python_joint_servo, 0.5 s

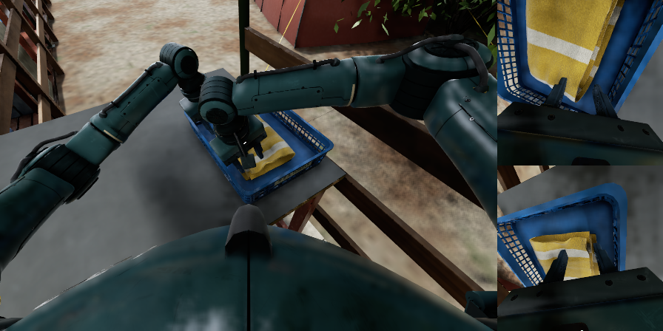R joints 91 6 -101 93 80 -93 54, 430 -3 844, 17 -25 -95, -53 79 -30, 49. L joints 59 20 -49 79 59 -91 -104, 571 87 845, 17 -27 -95, -52 79 -32, 49. Torso joints 322. Base. Head 0 52. Camera 105 0 1242, 62 0 -79, 0 -100 0
right.servo_j([1.592, 0.110, -1.764, 1.631, 1.401, -1.630, 0.946])
right.gripper.move(0.049)
left.servo_j([1.026, 0.353, -0.848, 1.380, 1.029, -1.595, -1.816])
left.gripper.move(0.049)
torso.move(0.322)
base.move(0.000, 0.000, 0.000)
head.move(0.000, 0.908)

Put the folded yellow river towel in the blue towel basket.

right.servo_j([1.630, 0.114, -1.723, 1.639, 1.439, -1.673, 0.937])
left.servo_j([1.065, 0.353, -0.833, 1.395, 1.051, -1.644, -1.798])
